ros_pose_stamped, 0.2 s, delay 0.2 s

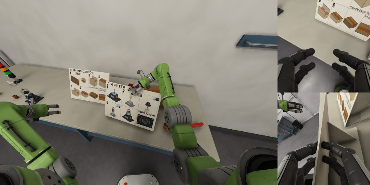R 599 24 260, -15 81 -57, 81 -23 -54, 0, tips 19 -11 144, 18 1 143, -18 1 144, -18 -11 145. L 478 515 231, 59 13 -80, 21 -98 0, 40, tips 18 28 146, 18 -28 147, -18 -27 146, -18 28 146. Base. Head -3 44. Camera 117 -3 713, 72 -4 -70, -5 -100 0
right_pose: {position: {x: 0.5990, y: 0.0239, z: 0.2596}, orientation: {x: -0.768, y: -0.439, z: -0.154, w: 0.440}}
right_gripper: {position: 0.0000}
right_thumb: {thumb_x: 0.0187, thumb_y: -0.0111, thumb_z: 0.1444}
right_index: {index_x: 0.0184, index_y: 0.0008, index_z: 0.1429}
right_middle: {middle_x: -0.0184, middle_y: 0.0013, middle_z: 0.1438}
right_ring: {ring_x: -0.0184, ring_y: -0.0105, ring_z: 0.1451}
left_pose: {position: {x: 0.4777, y: 0.5148, z: 0.2313}, orientation: {x: -0.943, y: -0.099, z: -0.316, w: 0.034}}
left_gripper: {position: 0.0399}
left_thumb: {thumb_x: 0.0182, thumb_y: 0.0280, thumb_z: 0.1461}
left_index: {index_x: 0.0184, index_y: -0.0279, index_z: 0.1465}
left_middle: {middle_x: -0.0184, middle_y: -0.0275, middle_z: 0.1464}
left_ring: {ring_x: -0.0184, ring_y: 0.0276, ring_z: 0.1464}
base: {forward: 0.0000, left: 0.0000, turn_left: 0.000}
head: {pan: -0.054, tilt: 0.767}

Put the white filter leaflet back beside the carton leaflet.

right_pose: {position: {x: 0.6064, y: 0.0170, z: 0.2378}, orientation: {x: -0.768, y: -0.435, z: -0.158, w: 0.442}}
right_thumb: {thumb_x: 0.0187, thumb_y: 0.0170, thumb_z: 0.1265}
right_index: {index_x: 0.0184, index_y: -0.0351, index_z: 0.1138}
right_middle: {middle_x: -0.0184, middle_y: -0.0368, middle_z: 0.1127}
right_ring: {ring_x: -0.0184, ring_y: 0.0311, ring_z: 0.1138}
left_pose: {position: {x: 0.4772, y: 0.5150, z: 0.2314}, orientation: {x: -0.943, y: -0.099, z: -0.316, w: 0.034}}
left_gripper: {position: 0.0404}
left_index: {index_x: 0.0184, index_y: -0.0284, index_z: 0.1467}
left_middle: {middle_x: -0.0184, middle_y: -0.0278, middle_z: 0.1464}
left_ring: {ring_x: -0.0184, ring_y: 0.0279, ring_z: 0.1465}
